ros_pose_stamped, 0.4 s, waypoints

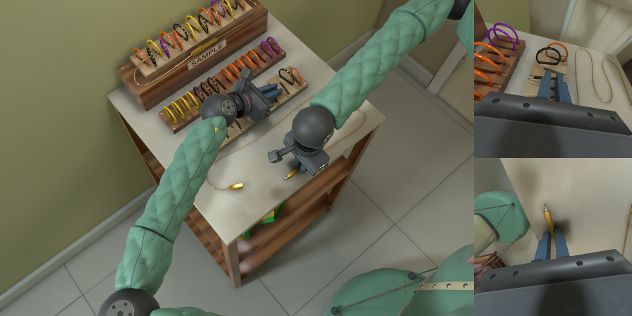R 566 28 13, 0 0 -100, 99 -10 0, 11. L 765 -72 38, -5 -90 -43, -100 5 0, 10. Camera 337 422 1017, 32 -26 -91, -67 -74 -2
right_pose: {position: {x: 0.5658, y: 0.0277, z: 0.0131}, orientation: {x: 0.742, y: 0.671, z: 0.002, w: 0.001}}
right_gripper: {position: 0.0107}
left_pose: {position: {x: 0.7649, y: -0.0720, z: 0.0377}, orientation: {x: 0.580, y: -0.614, z: 0.369, w: 0.387}}
left_gripper: {position: 0.0099}

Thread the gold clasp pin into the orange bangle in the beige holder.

right_pose: {position: {x: 0.5670, y: 0.0133, z: 0.0287}, orientation: {x: 0.742, y: 0.671, z: 0.002, w: 0.001}}
right_gripper: {position: 0.0003}
left_pose: {position: {x: 0.7649, y: -0.0720, z: 0.0376}, orientation: {x: 0.580, y: -0.614, z: 0.369, w: 0.388}}
